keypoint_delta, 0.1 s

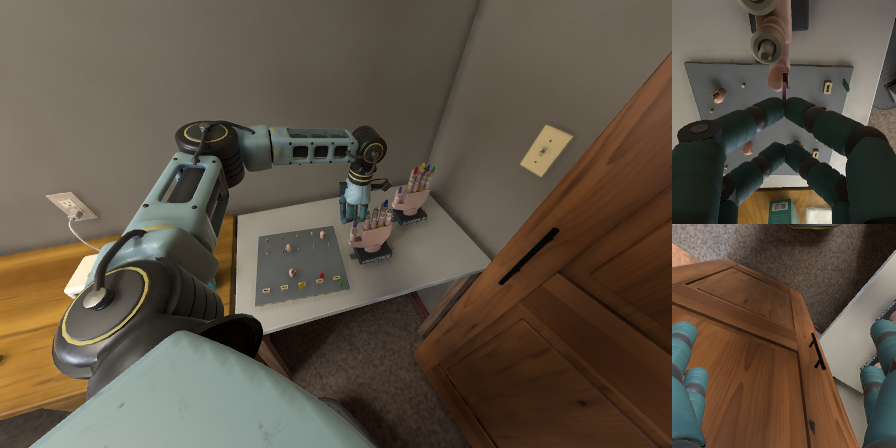R 364 47 67, 0 100 0, -78 0 63, 112, tips 19 -66 131, 19 66 131, -19 66 131, -19 -66 131. L 39 452 462, -13 99 -2, 21 1 -98, 0, tips 19 6 130, 19 -6 130, -19 -4 130, -19 6 130. Base. Head 39 46. Camera 652, 0 72 70, 100 0 0

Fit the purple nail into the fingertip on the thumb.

R500500500 L499501499t500486493i501521488m500521487r500479488 B500500500 E499500
